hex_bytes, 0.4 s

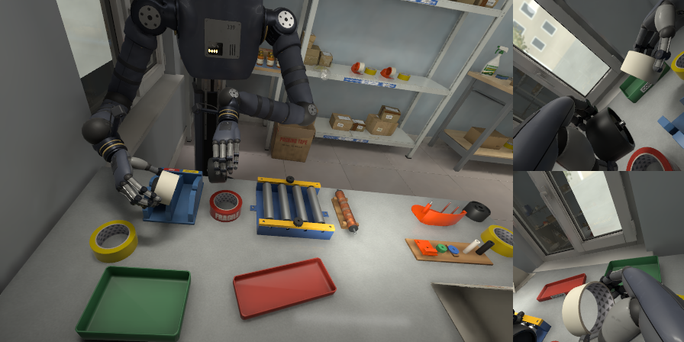R -190 456 470, 87 50 4, 4 0 -100, 77, tips 14 3 125, 21 95 126, 4 93 125, -12 89 122, -28 91 108. L -38 446 564, 15 90 -40, 9 39 92, 68, tips 16 -6 125, 21 -90 125, 4 -87 126, -12 -82 122, -27 -81 111. Base. Camera 628, 9 62 78, 99 -14 0

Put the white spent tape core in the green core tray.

75FCA38658322047BB5C18008008008008008008008008008008008008008008007FB8078018027F980A7247F07F7801800800800800800800800800800800800800800800800
